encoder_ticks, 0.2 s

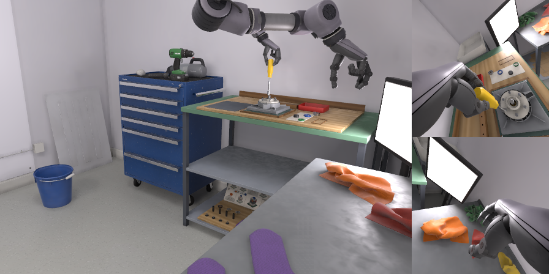R joints -21 28 114 11 -56 26, 380 -400 1119, 0 0 -100, 99 -17 0, 57, tips 15 11 124, 24 83 126, 5 83 125, -11 40 66, -27 37 60. L joints -6 47 94 67 -55 -33, 434 468 1122, -2 -3 -100, -87 49 0, 21, tips 16 -25 124, 22 -61 125, 5 -61 125, -12 -43 55, -28 -40 51. Torso joints 795. Base. Camera -189 -1333 1243, 14 95 -29, 99 -14 1
1804,2367,3350,2170,1409,2341,57,15,11,124,24,83,126,5,83,125,-11,40,66,-27,37,60,1978,2577,3117,2811,1420,1672,21,16,-25,124,22,-61,125,5,-61,125,-12,-43,55,-28,-40,51,795,0,0,2048

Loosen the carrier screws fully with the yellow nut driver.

1804,2368,3350,2171,1409,2341,57,15,11,124,24,83,126,5,83,125,-11,40,66,-27,37,60,2107,2554,2982,2945,1203,1302,6,21,-63,109,21,-43,118,5,-39,111,-12,-43,55,-27,-40,51,795,0,0,2048
